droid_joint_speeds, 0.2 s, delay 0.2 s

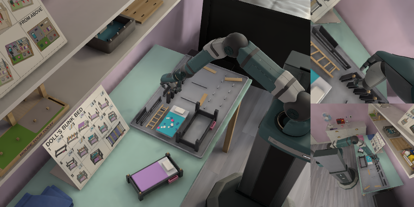R joints 101 63 85 -6 -16, -56 -647 118, -17 -1 -99, 4 -100 0, 19, tips 15 23 124, 15 70 125, 6 44 75. Torso joints 757. Base. Camera 1102 17 1508, -55 -36 -75, -54 84 -1

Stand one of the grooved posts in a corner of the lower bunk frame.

[0.00, 0.20, -0.11, -0.10, 0.00, 0.80, 0.000, 0.000, 0.000, 0.000, 0.000, 0.000, 0.000, 0.000, 0.000, 0.001, 0.000, 0.000, 0.00]
